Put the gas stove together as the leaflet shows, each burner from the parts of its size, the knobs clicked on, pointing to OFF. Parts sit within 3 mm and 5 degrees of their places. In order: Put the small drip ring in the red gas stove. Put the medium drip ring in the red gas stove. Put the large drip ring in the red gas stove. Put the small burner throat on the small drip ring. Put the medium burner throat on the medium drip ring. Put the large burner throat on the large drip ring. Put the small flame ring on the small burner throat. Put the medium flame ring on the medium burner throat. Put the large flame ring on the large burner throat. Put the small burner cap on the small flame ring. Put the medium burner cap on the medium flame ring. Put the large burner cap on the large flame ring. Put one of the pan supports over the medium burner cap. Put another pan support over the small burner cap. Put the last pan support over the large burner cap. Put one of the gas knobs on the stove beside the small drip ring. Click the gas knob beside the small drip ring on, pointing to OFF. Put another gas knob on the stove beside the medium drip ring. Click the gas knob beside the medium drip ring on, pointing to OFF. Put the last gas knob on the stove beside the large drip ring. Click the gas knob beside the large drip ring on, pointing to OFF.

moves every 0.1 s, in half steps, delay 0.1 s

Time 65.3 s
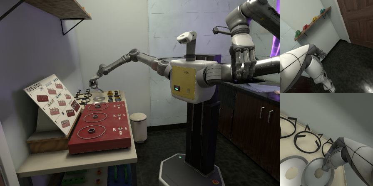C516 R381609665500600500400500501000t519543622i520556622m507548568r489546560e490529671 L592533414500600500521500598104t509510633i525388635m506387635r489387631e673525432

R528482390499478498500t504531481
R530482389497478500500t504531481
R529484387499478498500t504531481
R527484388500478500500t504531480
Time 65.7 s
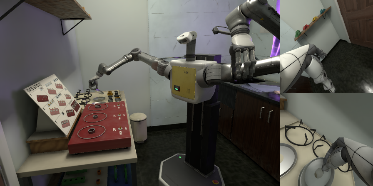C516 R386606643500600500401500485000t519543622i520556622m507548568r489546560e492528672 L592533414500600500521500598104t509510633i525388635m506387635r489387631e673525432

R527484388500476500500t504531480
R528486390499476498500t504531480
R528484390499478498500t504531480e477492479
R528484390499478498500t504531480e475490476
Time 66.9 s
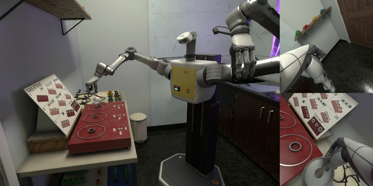C516 R403597571500600501420500440000t519544622i520556622m507548568r489546560e476524655 L592533414500600500521500598104t509510633i525388635m506387635r489387631e673525432

R528482390497478500500t504531480e461486440
R527482391498478501500t504531480i506473480e462490438
R528484393500478500500t504531479e462490431
R527484391500478500500t504531479e464490427
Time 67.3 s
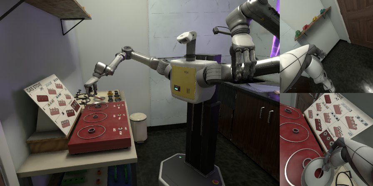C516 R407594552500600500429500430000t519544622i520556622m507548568r489546560e468521642 L592533414500600500521500598104t509510633i525388635m506387635r489387631e673525432

R528486390500478500500t504531479e466490423
R528488390498478501500t504531479e468492419
R528488390498478501500t504531479e471492417
R527492391497478500500t504531479e473496413
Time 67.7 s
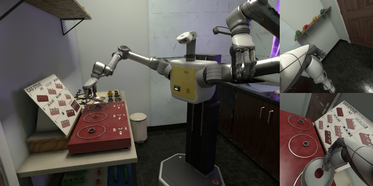C516 R413592526500600501442500418000t519544622i520556623m507548568r489546560e462519626 L592533414500600500521500598104t509510633i525388635m506387635r489387631e673525432

R527498395499480498500t504531479
R525506402500486500500t504531479
R522512415498490501500t504531479
R517522433498494501500t504531479
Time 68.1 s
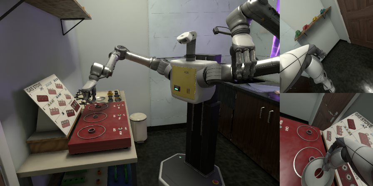C516 R418592507500600501451501413000t519544622i520556623m507548568r489546560e458520609 L592533414500600500521500598104t509510633i525388635m506387635r489387631e673525432

R513528453t504531479
R508528474t504531479e492514466
R504524489t504531479e496510481
R502516499t504531479
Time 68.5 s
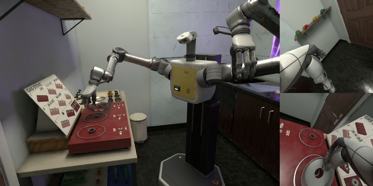C516 R420598498500600500453500412000t519544622i520556623m507548568r489546560e456523602 L592533413499600500521500598104t509510633i525388635m506387635r489387631e673525432

Rt504531479
Rt504531479
Rt504531479
Rt504531478
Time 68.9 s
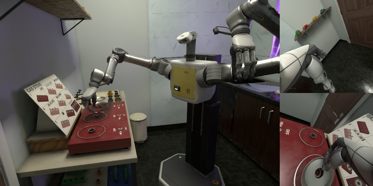C516 R420600497500600500453500412000t519544622i520556623m507548568r489546560e456524602 L592533414499600500521500598104t509510633i525388635m506387635r489387631e673525432

Rt504531478i506474480
Rt504531478
Rt504531478
R499500506t504531478
Rt504531478
Rt504532478
Rt504532478
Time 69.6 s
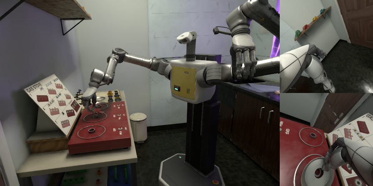C516 R420600498500600500453500412000t519544622i520556623m507548568r489546560e456524602 L592533414499600500521500598104t509510633i525388635m506387635r489387631e673525432

Rt504532478
Rt504531478i506474481
R500506503t503527483i505479486m500501499
R498514501t502523486i503482490
R497518500t502520488i503485492
R498514497t501518489i502487493
R498514494t501516490i502488494
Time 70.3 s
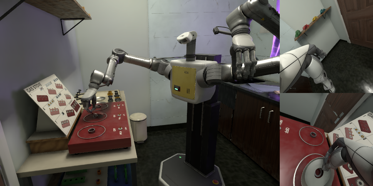C516 R419603497500600500453500412000t519544622i520557623m507549567r489546560e455526601 L592533414499600500521500598104t509510633i525388635m506387635r489387631e673525432

R498514491t501515491i501489494
R497514490t501514493i499490495
R494514489t501514493
R496512491t501514493
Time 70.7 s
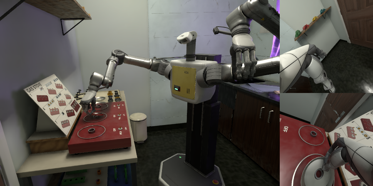C516 R418607495500600500453500412000t519543621i519558624m507549567r489546560e454528598 L592533414499600500521500598104t509510633i525388635m506387635r489387631e673525432

R498510494t501514493
R499506496t501514494
R500506497t501514494
R500506497t501514494
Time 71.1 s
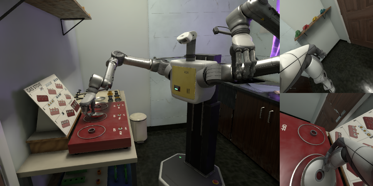C516 R418609494500600501453501412000t519543621i519558625m507549567r489546560e454530597 L592533414499600500521500598104t509510633i525388635m506387635r489387631e673525432

R500508497t501513494
R500512497t501513494
R500516497t501513494
R500518500t501514494
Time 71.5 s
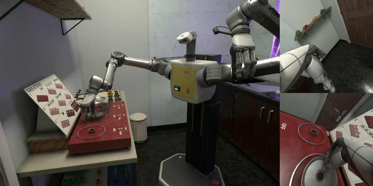C516 R418611494500600501453501412000t518542621i519558625m507549567r489546560e454531596 L592533414499600500521500598104t509510633i525388635m506387635r489387631e673525432

R501516502t501514495
R501510502t501514495i503488493
R503504500t501513495
Rt501513495
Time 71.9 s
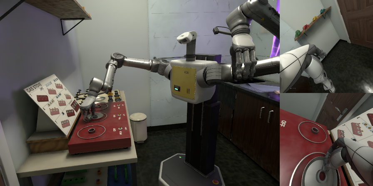C516 R418614494500600500453500412000t519543621i522559625m507549567r489546560e453533596 L592533414499600500521500598104t509510633i525388635m506387635r489387631e673525432

Rt500513495i499488492
R501504502t500511496
R501502502t500505498i499495497
Rt500499500i502500500
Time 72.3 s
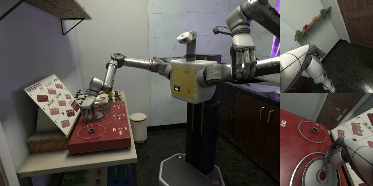C516 R418614494500600501453501412000t519543620i521559625m507549567r489546560e453533596 L592533414499600500521500598104t509510633i525388635m506387635r489387631e673525432

R501500502i502500500
Rt500499500i501501500
R502498503t500499500i501501500
Rt500497500i501503499m500500501r500499501
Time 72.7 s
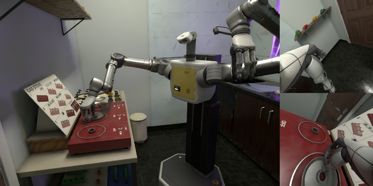C516 R418614493500600500453500412000t518542620i523560626m507549567r489546560e453533596 L592533413500600500521500598104t509510633i525388635m506387635r489387631e673525432

R501498504t499492500i500507499m500499503r500499503
Rt498488501i498508499m500498507r500499506
Rt498487502i497506500m500498508r500499506
Rt498490502i496502499m500499508r500499506
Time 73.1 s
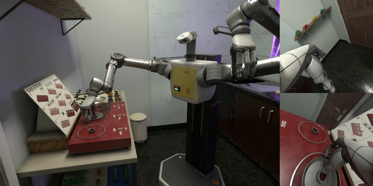C516 R418613494500600500453500412007t517534621i522567624m507547572r489545564e453533597 L592533414499600500521500598104t509510633i525388635m506387635r489387631e673525432

Rt498492502m500500506r500499505
R499486506i498500499r500499504e503486498
R500464510i499500500
R493454535t500499501
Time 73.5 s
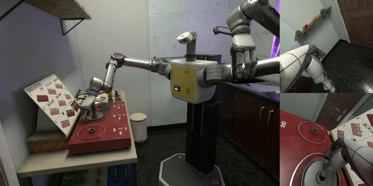C516 R418612494500600500453500412015t516526623i519568623m507547579r489544571e454530597 L592533413500600500521500598104t509510633i525388635m506387635r489387631e673525432

R487460569500502500500t501505500
R478474598500508500500t501507499m500500501
R475486611500512500500t501507499e514486584
R473496615500514500500e517492584
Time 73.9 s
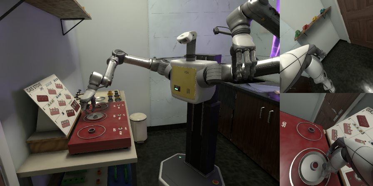C516 R414605508499600500450500414011t516530622i519568624m507547580r489544571e456526612 L592533414499600500521500598104t509510633i525388635m506387635r489387631e673525432

R473498615500514500500e520494582
R474502616502514499500
R474504616502514499500
R474506616502516499500
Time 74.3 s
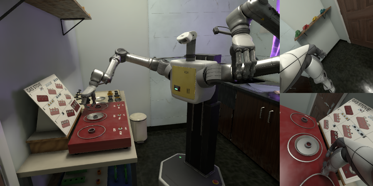C516 R409605531499600500441500419008t517533622i519568624m507547580r489544571e461526630 L592533414499600500521500598104t509510633i525388635m506387635r489387631e673525432

R474506613500516500500
R474506613500514500500e532500563
R474508613500514500500e533498558
R474506613500516500500
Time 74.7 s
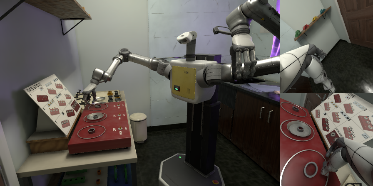C516 R403606555500600500433500426008t517533622i519568624m507547580r489544571e468526645 L592533414500600500521500598104t509510633i525388635m506387635r489387631e673525432

R474506613502516499500
R474506616502516499500
R473506615500514500500
R474506613500514500500
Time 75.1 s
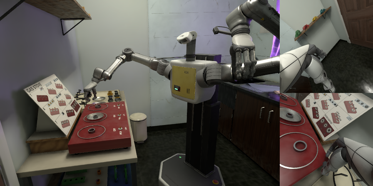C516 R396608581500600500425500434008t517533622i519568624m507547580r489544571e475527656 L592533414499600500521500598104t509510633i525388635m506387635r489387631e673525432

R474506613500516500500
R474506613501516502500
R474506613501516502500e522498523
R474508613502514499500
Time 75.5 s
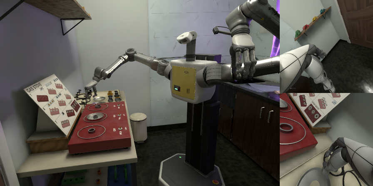C516 R391610604500600500418499443008t517533622i519568624m507547580r489544571e482528663 L592533414500600500521500598104t509510633i525388635m506387635r489387631e673525432

R474510613502516499500
R474514613502516499500
R475516611501516502500
R475520605501514502500
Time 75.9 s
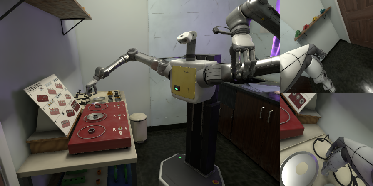C516 R386612625501600500413500451008t517533622i519568624m507547580r489544571e484529665 L592533414500600500521500598104t509510633i525388635m506387635r489387631e673525432

R478526598501510502500
R482532580501508502500
R486536562
R492534540
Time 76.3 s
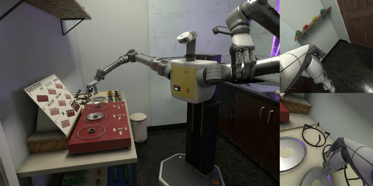C516 R381619643500600500409500457008t517533622i519568624m507547580r489544571e482532665 L592533414500600500521500598104t509510633i525388635m506387635r489387631e673525432

R497530522
R500522510
R501512504
R502504499
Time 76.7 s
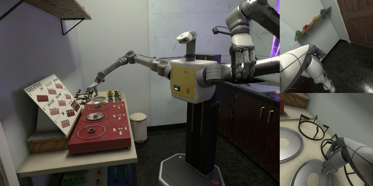C516 R380625648500600500409500458008t517533622i519568624m507547580r489544571e480534663 L592533414500600500521500598104t509510633i525388635m506387635r489387631e673525432

hold
hold
hold
R503498500
hold
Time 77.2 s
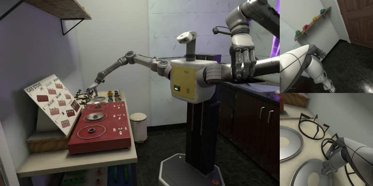C516 R380625647500600500409500458008t517533622i519568624m507547580r489544571e480534663 L592533414500600500521500598104t509510633i525388635m506387635r489387631e673525432

R504498499
hold
R503496498
hold
hold
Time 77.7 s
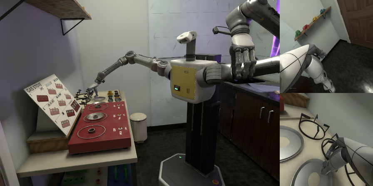C516 R380625647499600500409500458008t517533622i519568624m507547580r489544571e480534663 L592533414500600500521500598104t509510633i525388635m506387635r489387631e673525432

R503516500e489502488
R503532500
R502536499
R504530502
